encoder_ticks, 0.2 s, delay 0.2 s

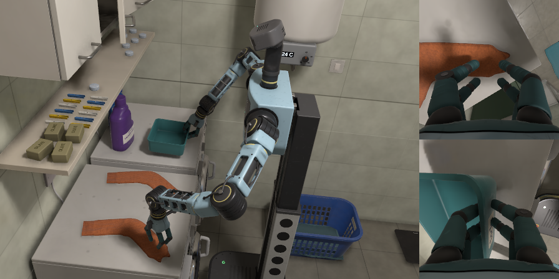R joints 72 83 -121 109 -145 28 63, 404 -395 924, 44 2 -90, -90 1 -44, 0, tips 19 -4 131, 19 9 131, -19 9 130, -19 -5 130. L joints 35 64 -65 96 64 -67 -10, 412 351 916, 0 0 -100, -75 66 0, 31, tips 19 24 131, 19 -24 131, -19 -24 131, -19 23 131. Torso joints 886. Base. Camera 187 1386 2106, 5 -83 -56, -99 -9 6
2871,2988,668,3292,393,2363,2770,0,19,-4,131,19,9,131,-19,9,130,-19,-5,130,2448,2781,1308,3139,2782,1281,1936,31,19,24,131,19,-24,131,-19,-24,131,-19,23,131,886,0,0,2048

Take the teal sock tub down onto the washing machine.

2808,2933,680,3229,314,2326,2862,0,19,13,121,19,-19,114,-19,-17,115,-19,18,115,2448,2782,1308,3139,2782,1282,1936,32,19,24,131,19,-24,131,-19,-24,131,-19,24,131,886,0,0,2048
